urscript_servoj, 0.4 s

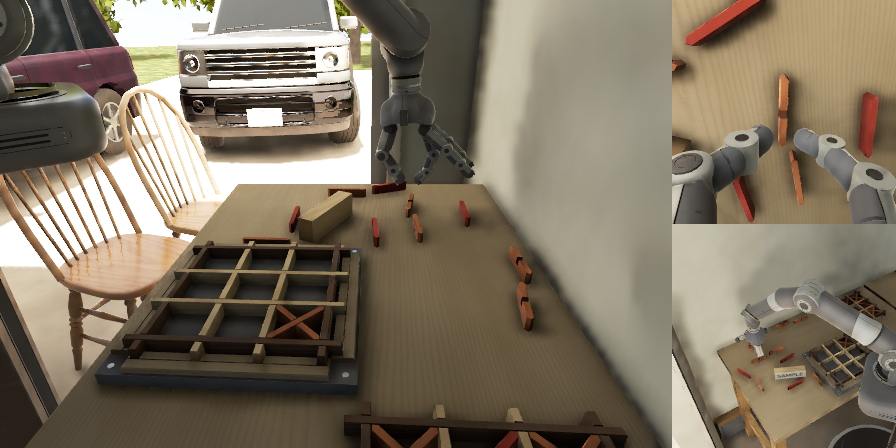R joints 3 57 -12 77 -5 52 22, 721 -134 86, 5 -7 -100, 64 -77 8, 18, tips 0 -22 176, 30 124 157, 0 19 178, -30 124 157. Torso joints 879. Base. Camera 92 -755 396, 51 74 -44, 82 -58 -3
servoj([0.0442, 0.9873, -0.2091, 1.3402, -0.0787, 0.9007, 0.3764])
rq_move(225)
set_thumb([0.000, -0.022, 0.176])
set_index([0.030, 0.124, 0.157])
set_middle([0.000, 0.019, 0.178])
set_ring([-0.030, 0.124, 0.157])
set_torso([0.879])
set_base([0.000, 0.000, 0.0000])

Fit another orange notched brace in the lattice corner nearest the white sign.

servoj([0.0457, 1.0362, -0.1980, 1.2945, -0.0715, 0.8870, 0.3761])
rq_move(226)
set_index([0.030, 0.124, 0.158])
set_middle([0.000, 0.020, 0.178])
set_ring([-0.030, 0.124, 0.158])
set_base([0.000, 0.000, -0.0003])
